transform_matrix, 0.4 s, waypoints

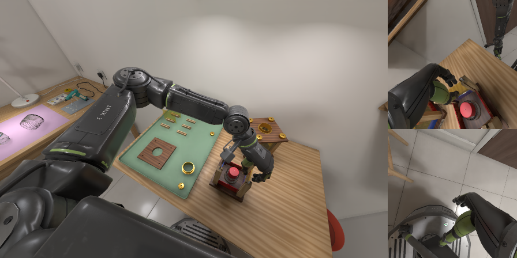R -63 -312 445, 37 52 -77, -37 -67 -64, 96, tips 15 -12 123, 21 106 124, 4 106 125, -13 107 122, -28 104 102. L 331 -103 985, -2 0 -100, 22 98 -1, 17, tips 15 -31 125, 23 -63 126, 7 -63 126, -10 -40 66, -21 -39 60. Base. Head 19 48. Camera 95 24 1424, 63 22 -74, 32 -95 0
right matrix: 0.849 -0.375 0.372 -0.063 -0.526 -0.672 0.522 -0.312 0.054 -0.639 -0.767 0.445; gripper: 0.096; thumb: 0.015 -0.012 0.123; index: 0.021 0.106 0.124; middle: 0.004 0.106 0.125; ring: -0.013 0.107 0.122; little: -0.028 0.104 0.102
left matrix: -0.976 0.218 -0.016 0.331 0.218 0.976 -0.005 -0.103 0.015 -0.008 -1.000 0.985; gripper: 0.017; thumb: 0.015 -0.031 0.125; index: 0.023 -0.063 0.126; middle: 0.007 -0.063 0.126; ring: -0.010 -0.040 0.066; little: -0.021 -0.039 0.060
base: 0.000 0.000 0.000
head: 0.329 0.837

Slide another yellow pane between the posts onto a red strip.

right matrix: 0.849 -0.374 0.373 -0.063 -0.525 -0.673 0.521 -0.312 0.056 -0.638 -0.768 0.445
left matrix: -1.000 0.026 -0.011 0.380 0.027 1.000 -0.009 -0.072 0.011 -0.009 -1.000 1.038; gripper: 0.020; thumb: 0.015 -0.029 0.125; index: 0.023 -0.065 0.126; middle: 0.007 -0.065 0.126
